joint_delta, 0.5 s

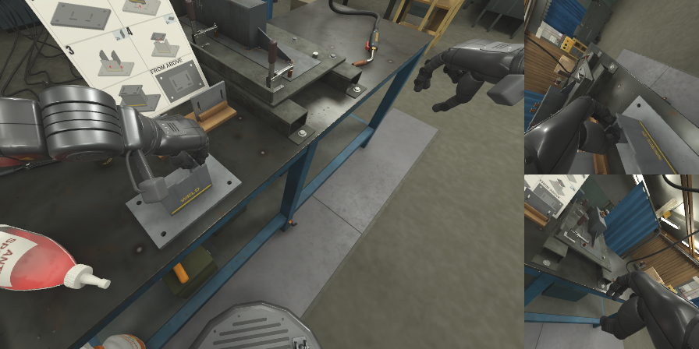R joints 46 85 -10 120 71 -65 17, 502 -407 194, 32 -13 -94, 93 24 28, 36, tips 15 21 124, 24 72 125, 6 72 125, -10 40 66, -21 39 59. L joints 121 45 -107 124 -113 49 -151, 481 77 80, 22 11 -97, -55 83 -3, 0, tips 15 -38 124, 23 -53 125, 6 -52 125, -10 -43 56, -22 -42 51. Torso joints 135. Base. Head -8 42. Camera 179 -22 450, 56 -10 -82, -14 -99 2

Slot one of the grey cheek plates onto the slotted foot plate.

R498501500501501501499501t500501500i500500500m500499499r500500500l500500500 L496504499504490495503501t501487495i499506498m499507496r500500500l500500500 B500500500
